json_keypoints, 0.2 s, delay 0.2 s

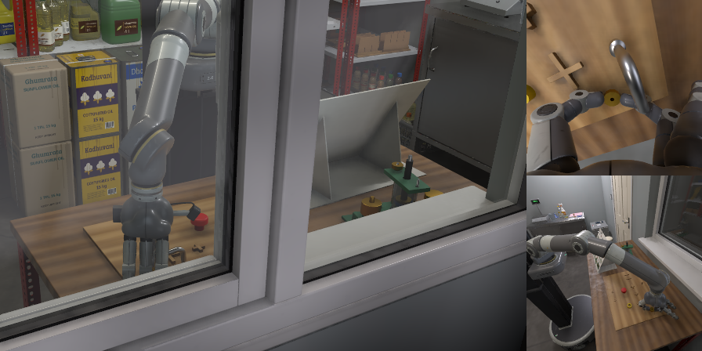R 675 -449 834, 4 -2 -100, 89 -45 4, 24, tips 0 -28 158, 30 124 157, 0 19 160, -30 124 157. Base. Camera 1800 -945 1641, -75 51 -43, 54 84 6
{"arm": {"points": [670.9, -446.4, 953.5, 655.6, -439.0, 832.7, 694.7, -458.9, 834.5], "thumb": [0.0, -28.0, 157.9], "index": [30.3, 124.3, 157.3], "middle": [0.0, 19.2, 160.1], "ring": [-30.3, 124.4, 157.3]}, "base": [0.0, 0.0, 0.000]}

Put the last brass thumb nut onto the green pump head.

{"arm": {"points": [670.6, -446.4, 969.5, 662.7, -442.8, 849.1, 686.9, -455.2, 850.2], "thumb": [0.0, -23.2, 156.5], "index": [30.3, 111.2, 167.7], "middle": [0.0, 15.3, 158.0], "ring": [-30.3, 112.5, 167.1]}}
